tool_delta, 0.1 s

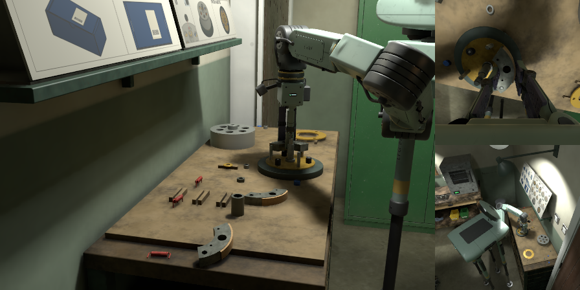R 176 307 1149, -1 100 0, -1 0 100, 30. Camera 1244, 0 27 96, 100 1 0

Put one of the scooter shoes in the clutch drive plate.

R499501510500500500491
